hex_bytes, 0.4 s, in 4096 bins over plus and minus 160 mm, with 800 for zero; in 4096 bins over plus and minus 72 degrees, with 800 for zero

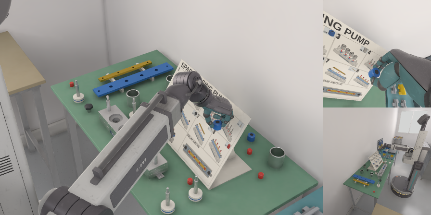R 178 988 1147, 2 100 0, 97 -2 25, 21, tips 14 28 122, 24 65 123, 6 64 122, -8 29 64, -17 31 56. Base. Camera 1220, -1 63 78, 100 1 0

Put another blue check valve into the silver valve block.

B915E4A6F8018067E2EF48057D981A7FF81580C7FD817816800800800800800800800800800
